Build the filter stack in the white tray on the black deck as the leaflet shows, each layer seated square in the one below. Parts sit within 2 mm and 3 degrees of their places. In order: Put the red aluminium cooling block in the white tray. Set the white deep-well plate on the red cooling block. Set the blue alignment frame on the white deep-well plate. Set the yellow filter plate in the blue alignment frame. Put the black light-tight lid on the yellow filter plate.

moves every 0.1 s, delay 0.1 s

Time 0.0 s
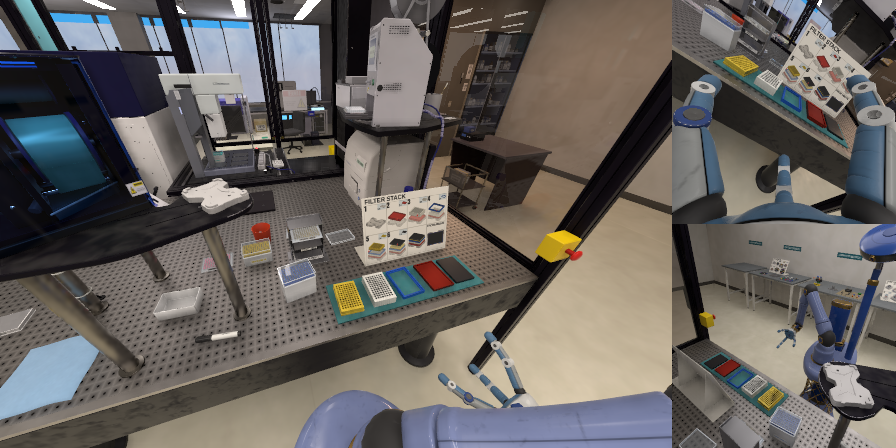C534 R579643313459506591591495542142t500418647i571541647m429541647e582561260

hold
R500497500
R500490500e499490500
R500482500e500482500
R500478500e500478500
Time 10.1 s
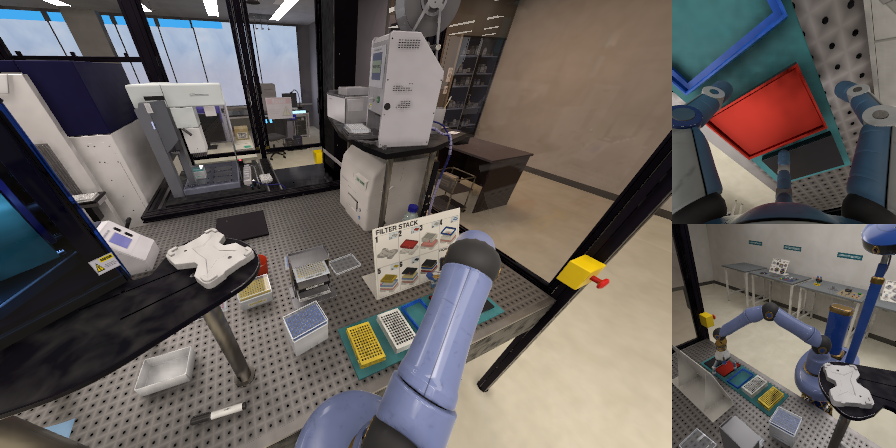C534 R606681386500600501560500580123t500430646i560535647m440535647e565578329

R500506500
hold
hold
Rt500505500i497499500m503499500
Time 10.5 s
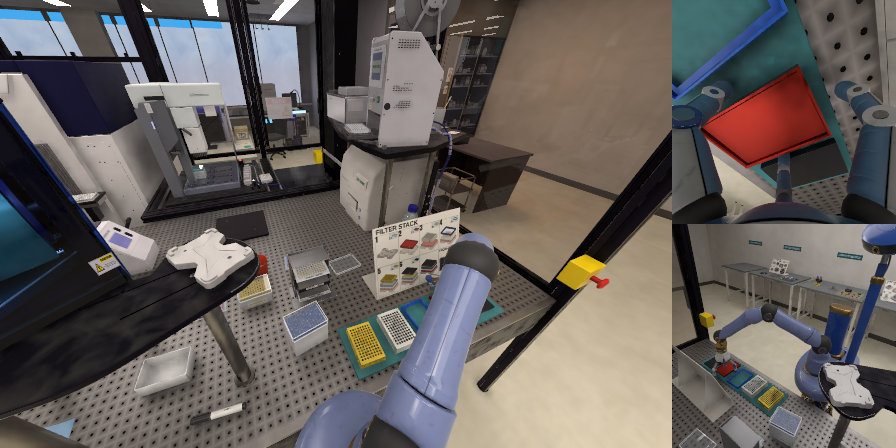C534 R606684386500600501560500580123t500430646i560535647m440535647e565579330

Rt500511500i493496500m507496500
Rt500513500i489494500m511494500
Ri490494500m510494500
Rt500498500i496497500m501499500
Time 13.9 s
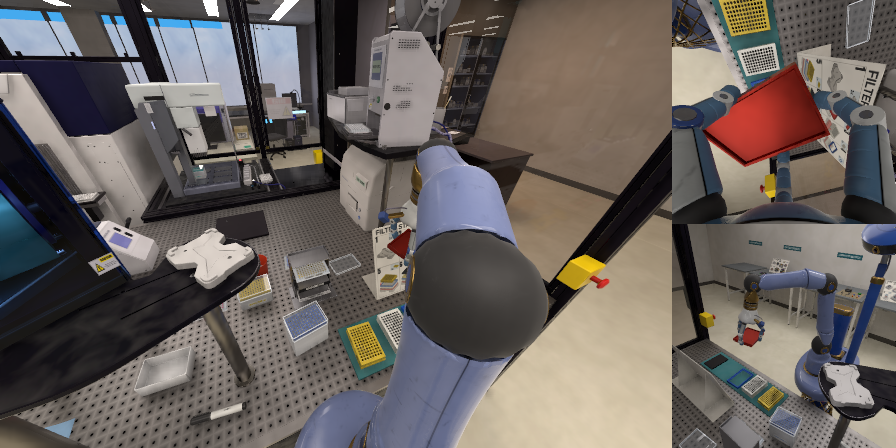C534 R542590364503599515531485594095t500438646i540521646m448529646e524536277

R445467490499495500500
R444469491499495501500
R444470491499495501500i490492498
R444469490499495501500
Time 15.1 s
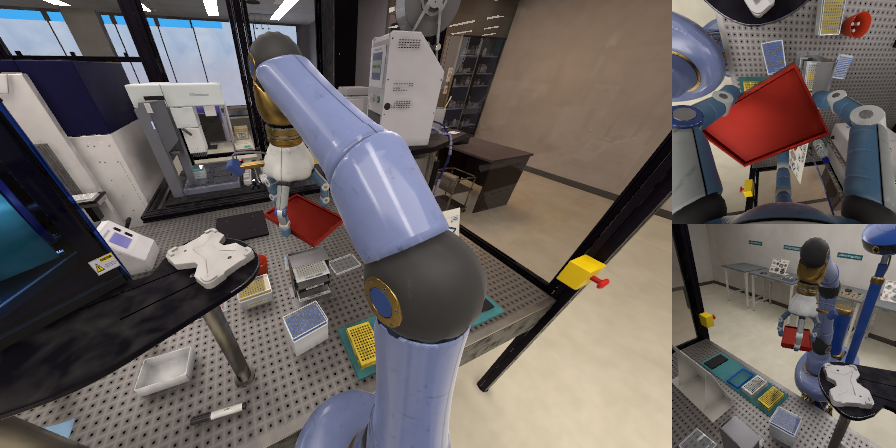C534 R472559349496599511512490599095t500438646i540521646m448529646e516538285

R456496483496496503500e491505519
R467498487497497503500e493504516
R477499491498498502500e494504511
R488499495i492491498e496503506
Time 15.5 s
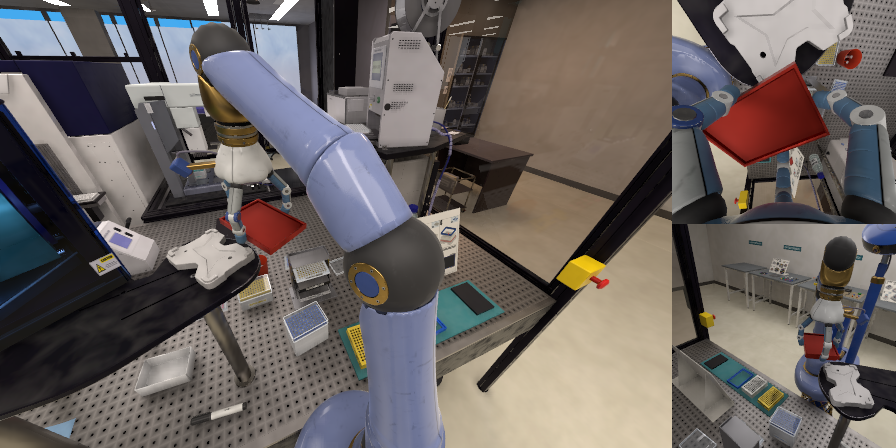C534 R457559343493599507508494599095t500438646i540521646m448529646e512539291

R496498498499499501500e499501503
R500499500e500501501
hold
hold
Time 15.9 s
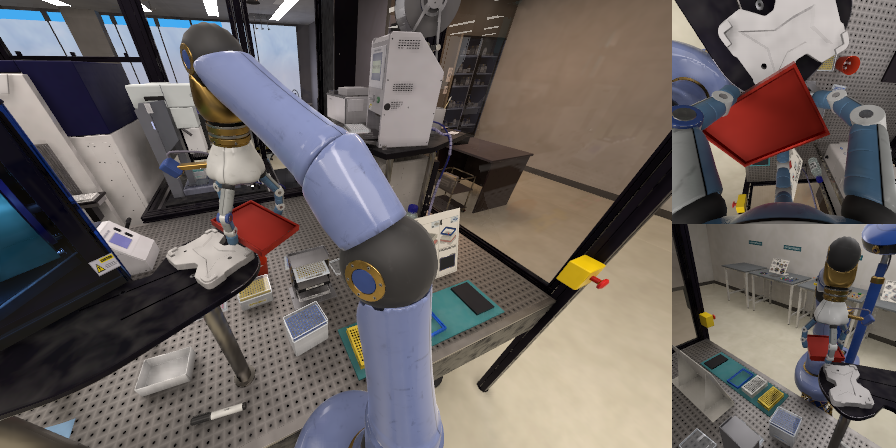C534 R456559343492599506507494600095t500438646i540520646m448529646e512539292

B501501500
B506507500
B512516499
B515520498
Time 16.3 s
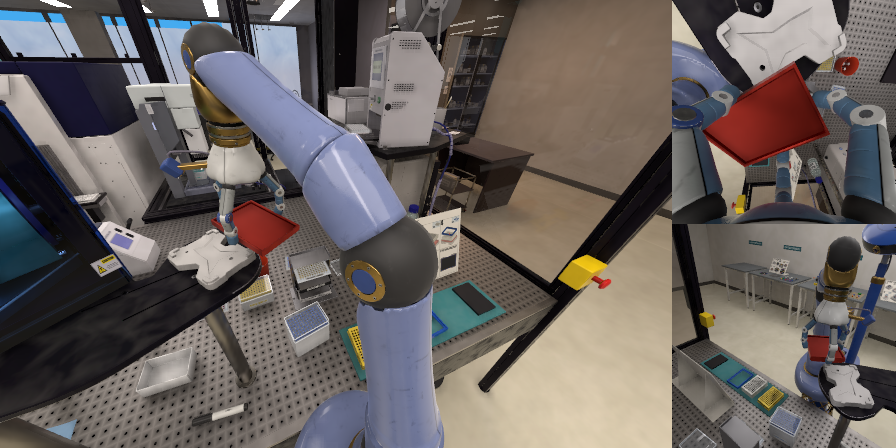C534 R456559343491599506507494600095t500438646i540520646m448529646e511540292

B512516499
hold
hold
Ri493491499m521478497
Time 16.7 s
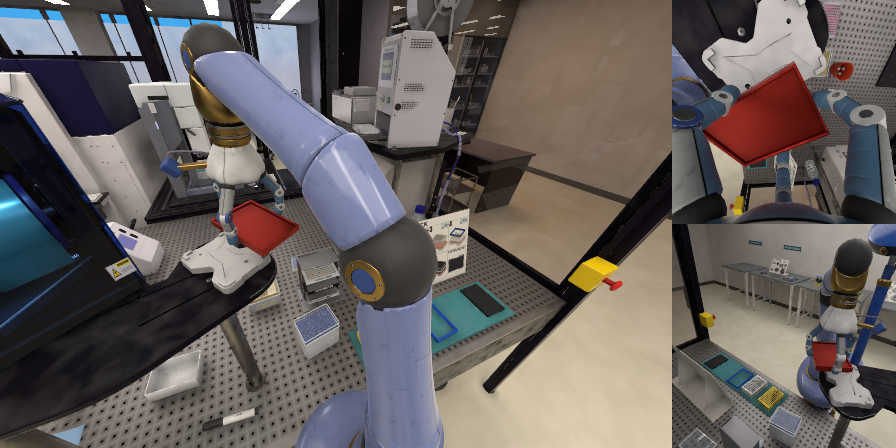C534 R456559343492599506507494600095t500438646i540520646m448529646e511540292

hold
hold
hold
R491502496499500498500
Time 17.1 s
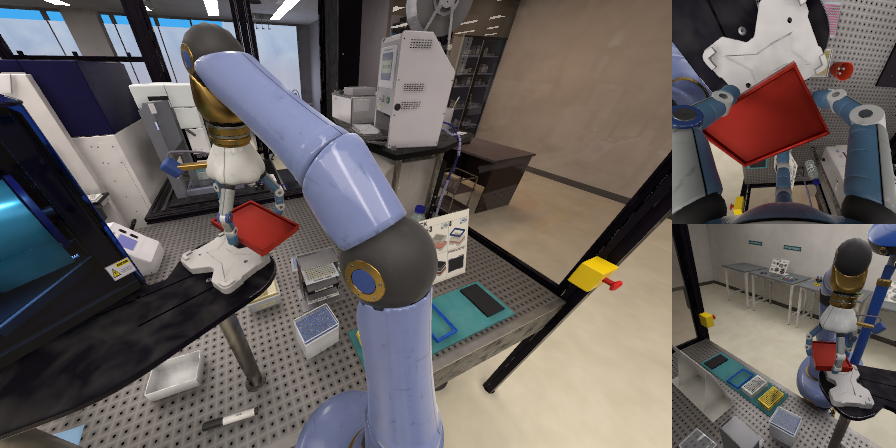C534 R456559343492599506507494600095t500438646i541520647m448529646e512539292

R481506493498499497500
R479507493498499497500
R484505494498500498500
R490502495499500499500
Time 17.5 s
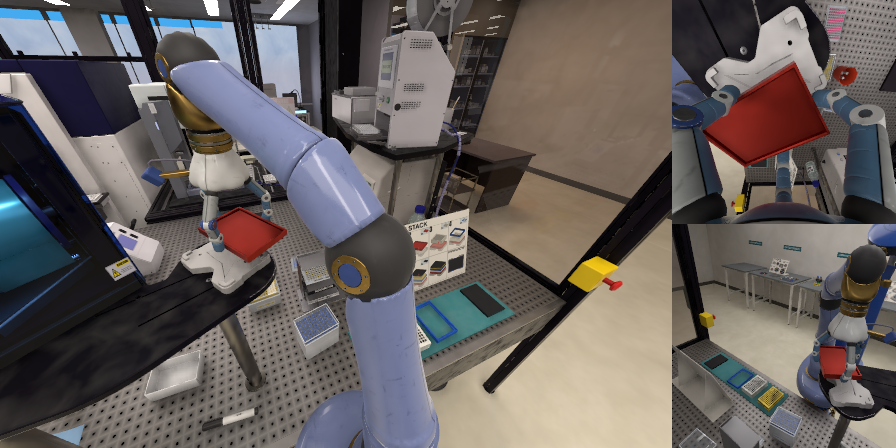C534 R448562340495600504506496600095t500438646i541520647m448529646e507542296

R495501497499500499500
hold
R500499500
hold
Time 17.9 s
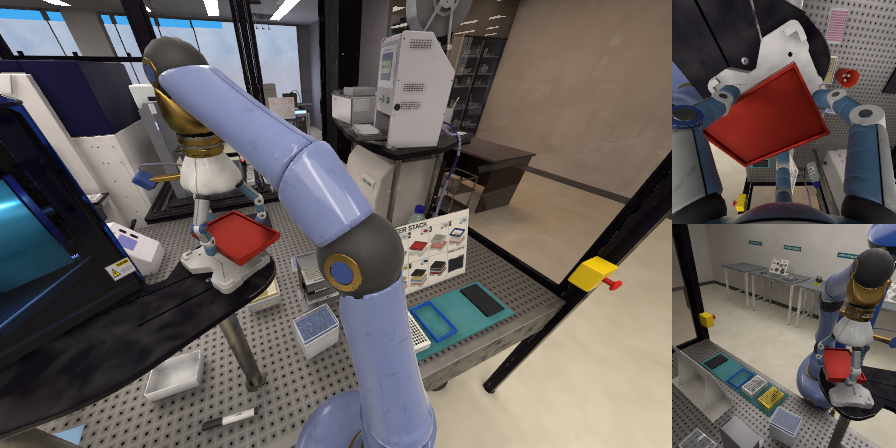C534 R447563340496600503506497600095t500438646i541520647m448529646e505542297

hold
hold
R496501498
R491504497500500499500
R486507496
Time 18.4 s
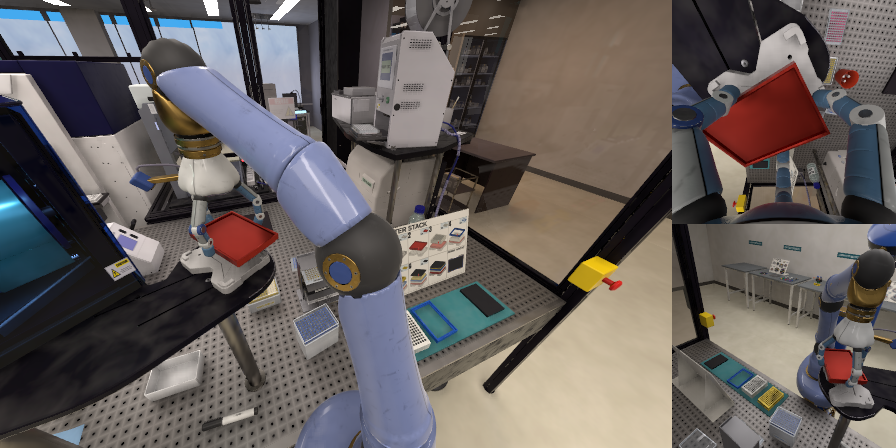C534 R444564339497600503506497600095t500438646i541520647m448529646e504543298

R484509496499500498500
R487510497
R492510499499501498500
R498507499499501498500
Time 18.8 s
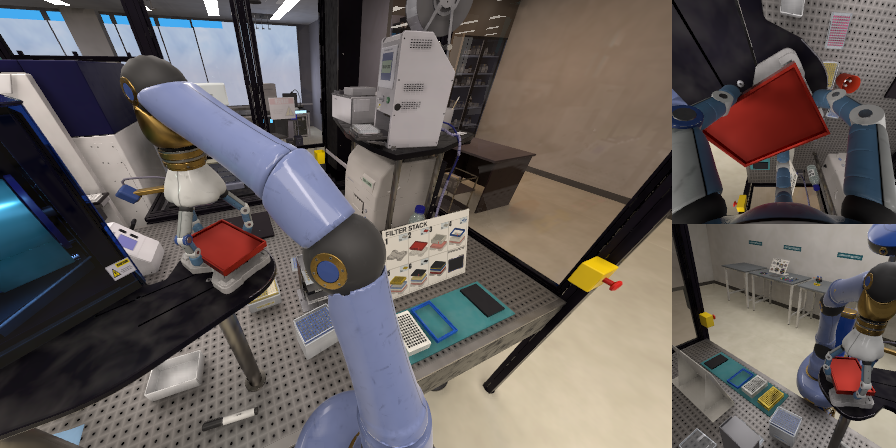C534 R439568338499600502507498600095t500438646i541520647m448529646e501544299

R500504499
R501502499499500499500
hold
hold
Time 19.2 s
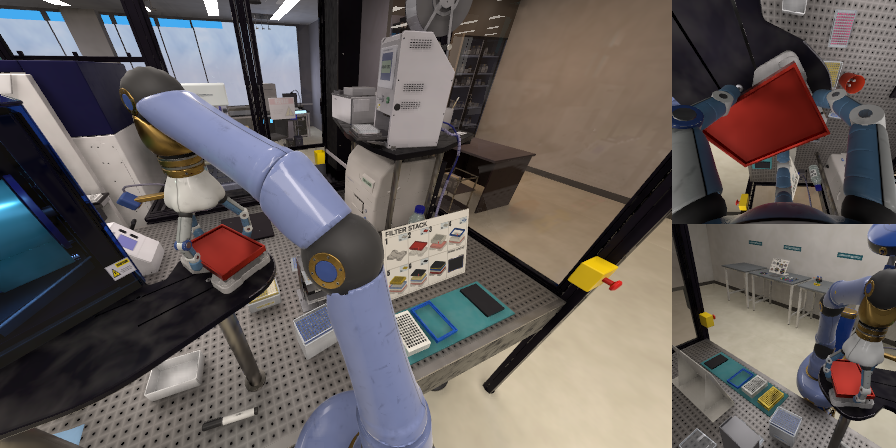C534 R439570338501600501507499600095t500438646i541520647m448529646e501544300

R500498500
hold
hold
R501499500
R501501500
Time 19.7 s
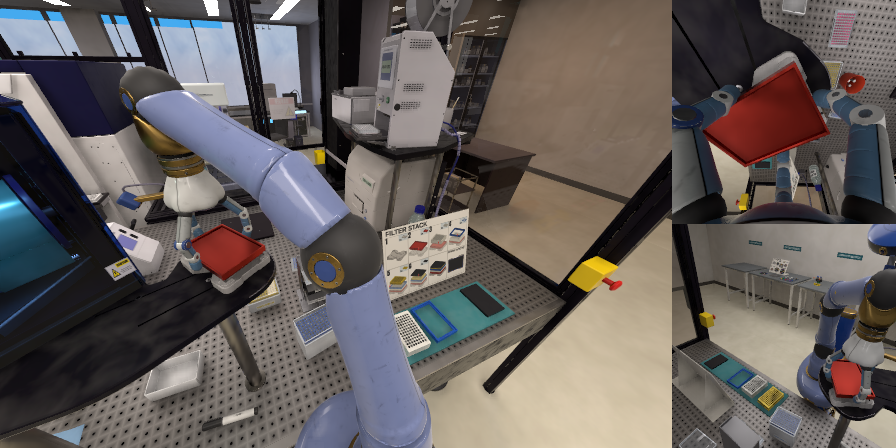C534 R439570338501600501507499600095t500438646i541520647m448529646e501544300

R501502500
R501503500
R500503499
R500503499
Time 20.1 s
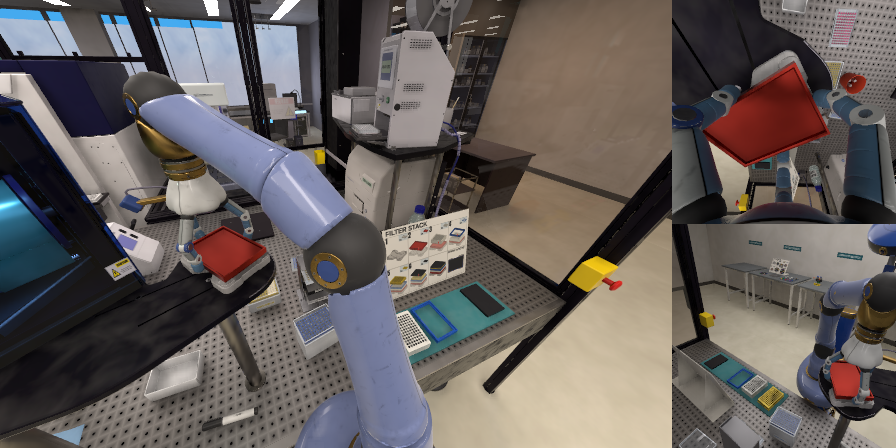C534 R439572338501600501507499600095t500438646i541520647m448529646e501544299

R501503500
hold
R500499500
hold
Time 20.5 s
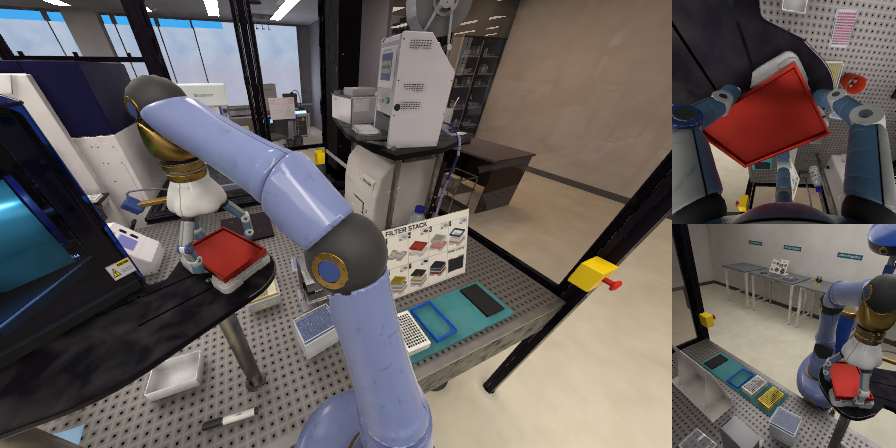C534 R439572338501600501507499600095t500438646i541520647m448529646e501544299

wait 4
Rt499521500m522481497
R500500500t500510501i497496500m510490500
Rt500499500i500500501m499500500
Ri501500500m499500500
Rt500499500i501501500m498500500
Rt500499500i502501499m498500500
Rt500497500i503502500m497501500
Rt500494500i511508500m492504500
Rt500490500i518513500m489507500
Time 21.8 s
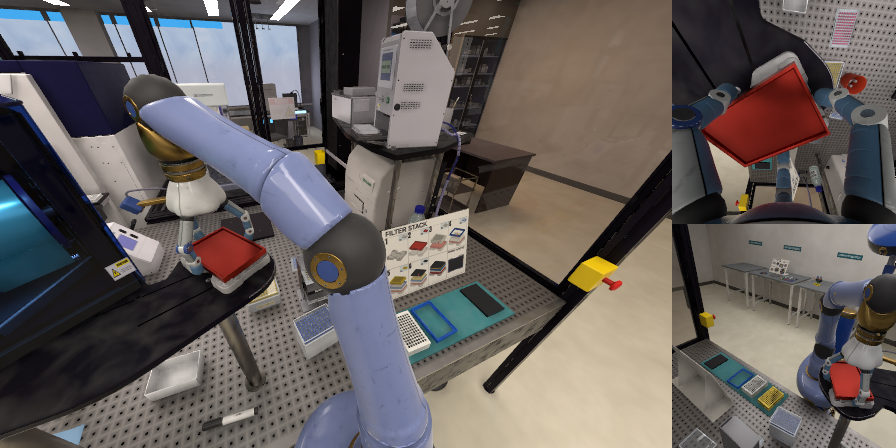C534 R439572338501600501507499600103t500434646i544522647m444531646e501544299

Rt500494500i516512499m492506500
Rt500499500m497503500
Rm502500500
Rm503499500
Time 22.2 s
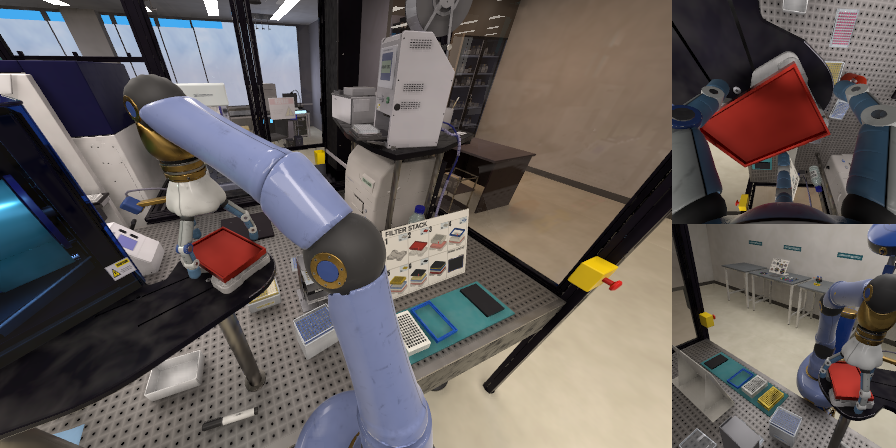C534 R439572338501600501507499600128t500428646i561535646m436537647e501544299

hold
Ri500501500
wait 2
R500497500501500501500
R500493500502500502500
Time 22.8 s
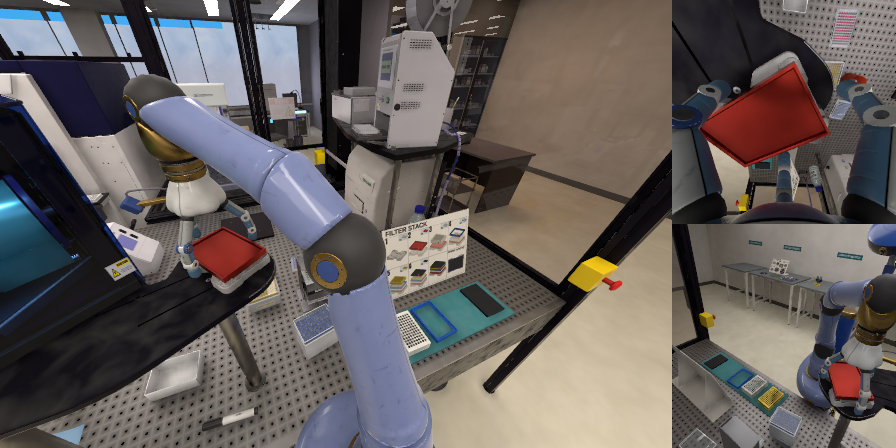C534 R439572338500600502507498600127t500428646i562536646m438536647e501544299

R501486499502500504500
R501480499503500505500
R504476499505500507500
R508474500507501510500
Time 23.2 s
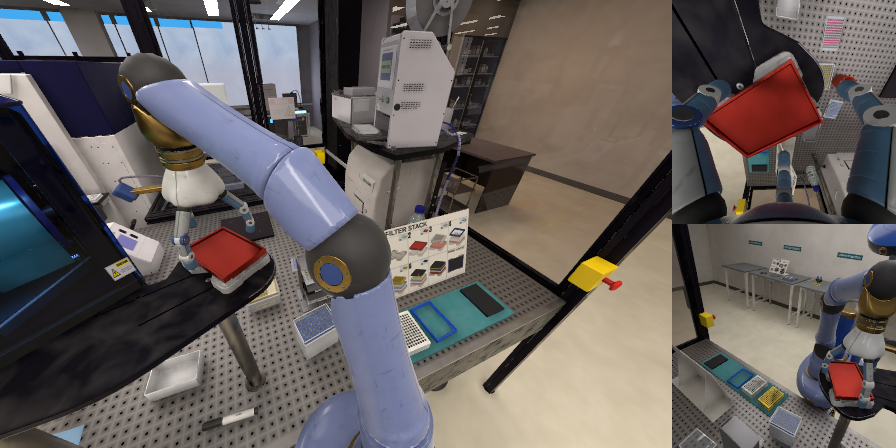C534 R439564338493599507507494600127t500428646i562536646m438536647e504542296

R517475503508504512500
R527477509510508512500t500501500i499499500m500499500
R539483518510516511500t500505500i495497500m504497500
R549491527509524510500
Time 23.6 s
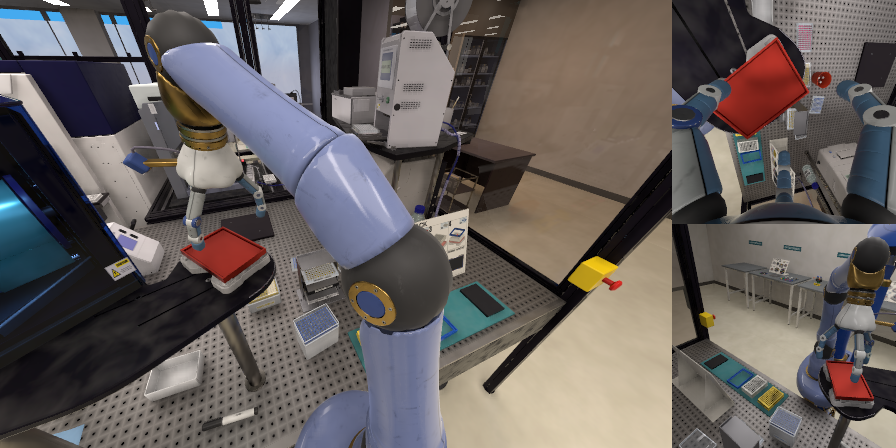C534 R453554344477594525527482594121t500431646i559534646m440534647e515537281

R555497532509528509500t500504500i496497500m504498500
R558499531509530508500t500503500m503498500
R561503525509531508500m502499500
R562509518508530507500t500500501i496498501m503498501
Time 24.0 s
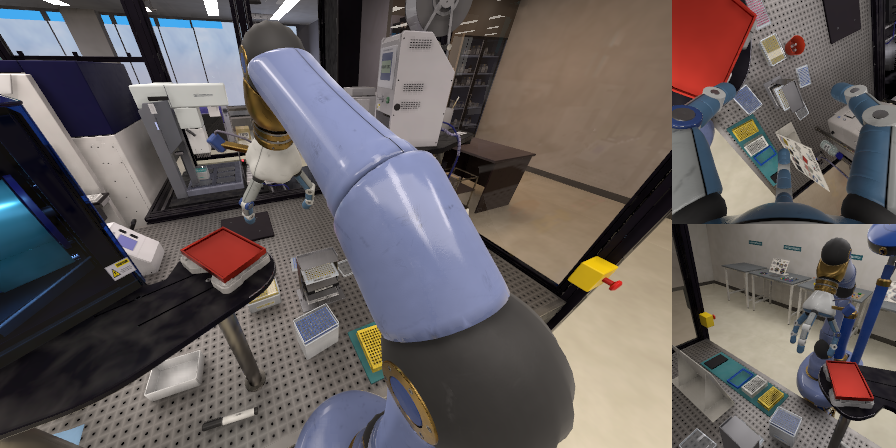C534 R475554355479587544563478574114t500435646i557532646m444532647e518536262

R563514510508529507500t500506501i488494501m511494501
R563519503508527507500t500502501i497499501m503498501
R562521498508527506500t500501500i503502500m498501500
R561522497507527506500t500498499m494503499e502510468
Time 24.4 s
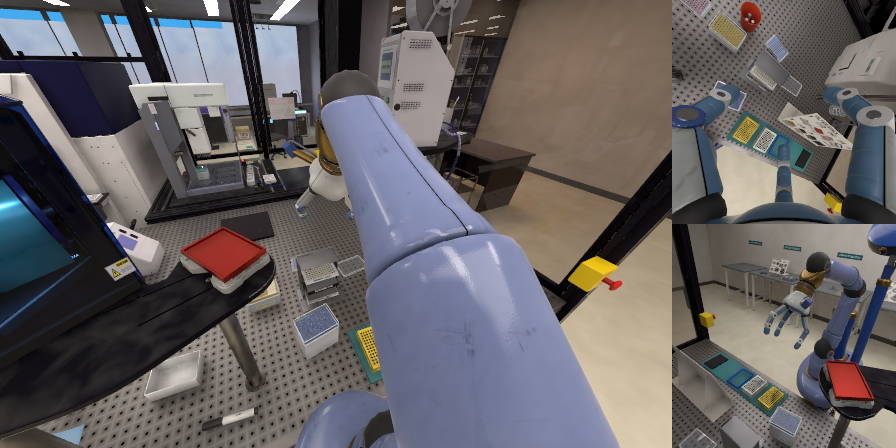C534 R502561358491579560590480540106t500437647i552530647m448530648e517540245

R562523497507526506500i504502499e508509474
R563523497507526506500t500499500e506508479
R561522497506526506500e502506484
R559522498506526506500e500504489
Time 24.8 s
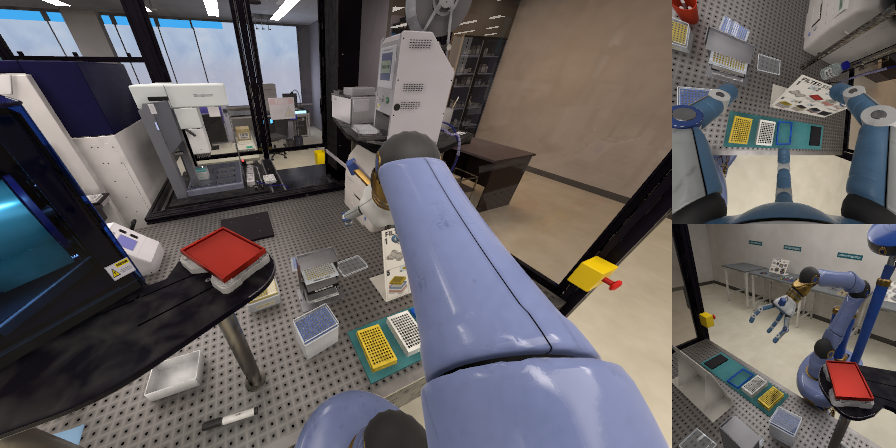C534 R533572357510572569599490495113t500436647i556532647m444532647e519543235

R555520498506524506500e501503494
R548518498506521505500e503502497
R537514499504517503500e502500501
R527510500503513502500e500498503
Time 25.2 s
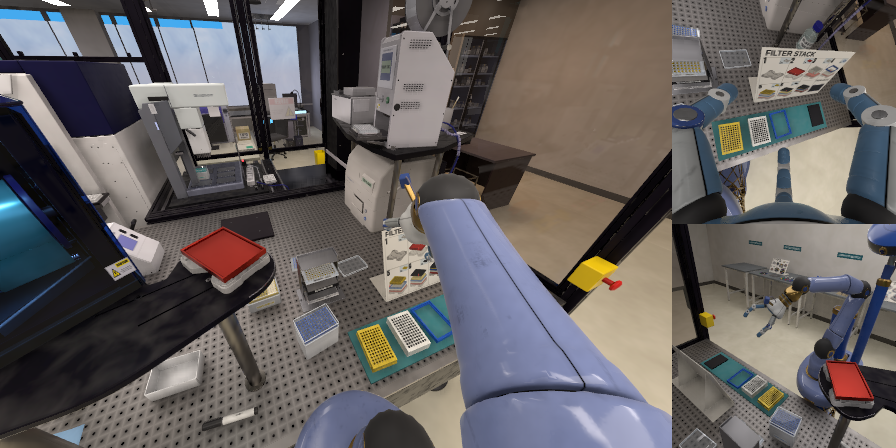C534 R551579356523568569595499469113t500436647i556532647m444532647e520544233

R517507501502508501500e500498503
R507503500
hold
hold
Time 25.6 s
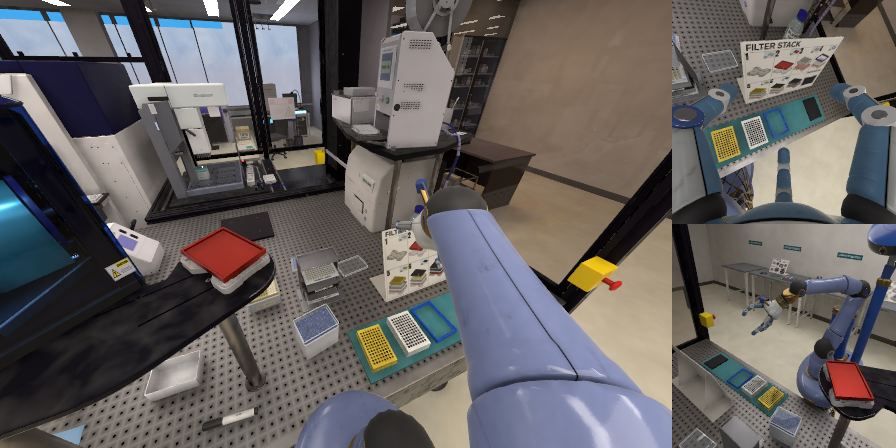C534 R556580356528567569593501462113t500436647i556532647m444532647e521544234

hold
hold
R500510502495495499500
R501521503490490497500
R504532505486485495500
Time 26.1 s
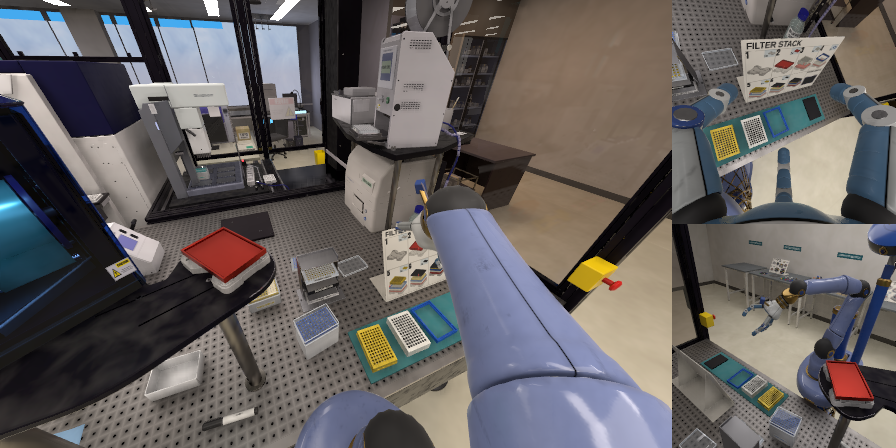C534 R556584356525570567594497467113t500436647i556532647m444532647e523543236

R504541506481480494500
R503550507477476493500
R504556509475473492500
R504558508476472492500
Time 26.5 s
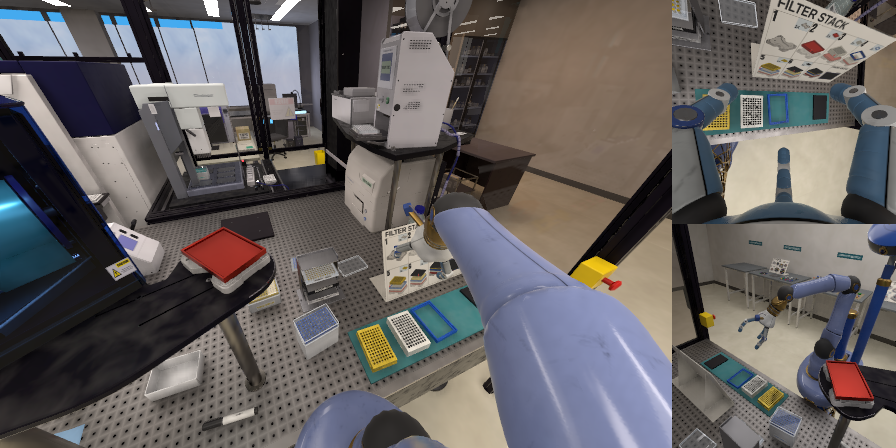C534 R557603358514586549599483502113t500436647i556532647m444532647e530538253

R503561507477472493500
R503563505479472496500
R502564503481473499500
R502565501485475501500
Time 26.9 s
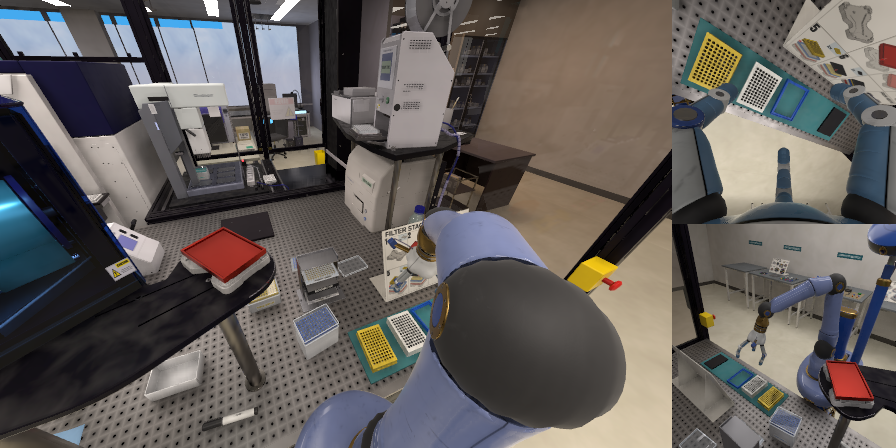C534 R558631360505598522586485548113t500436647i556532647m444532647e524537283

R502563501489478502500
R501558500493484501500
R500553499496489501500
R500542498499494500500
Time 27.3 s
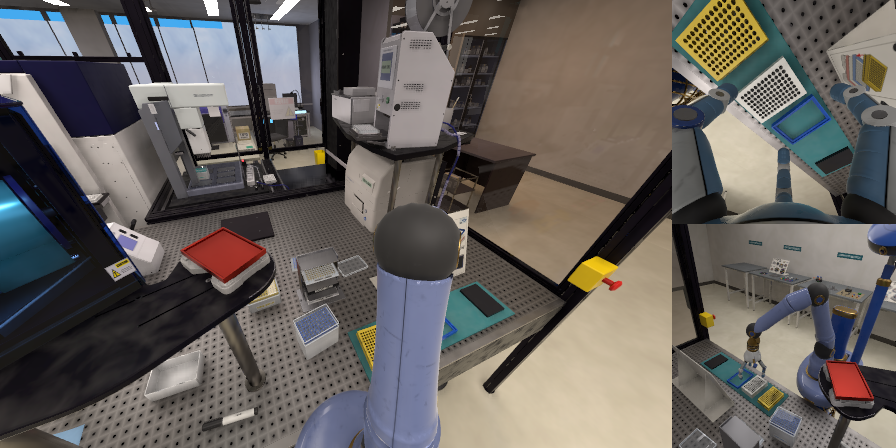C534 R558658361498600507569496572113t500436647i556532647m444532647e522545307

R500532499500497500500
R500520499501498500500
R500512500
R500505500
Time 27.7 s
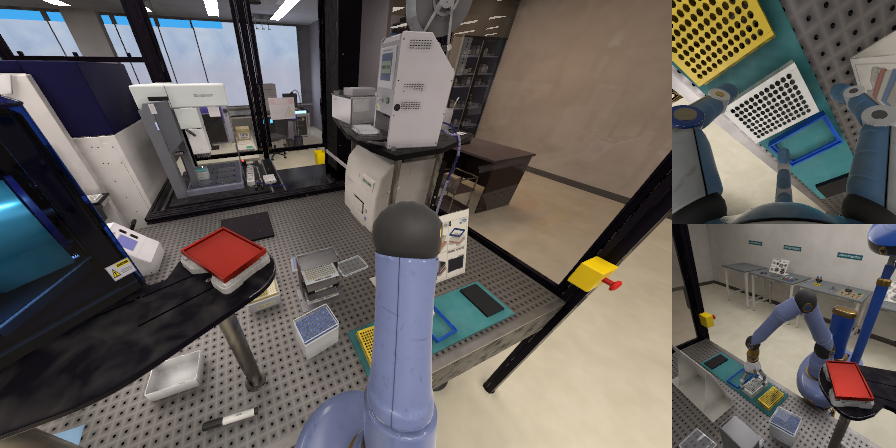C534 R558671361498600506565497576113t500436647i556532647m444532647e524548314

hold
hold
hold
hold
R500504502500499500500
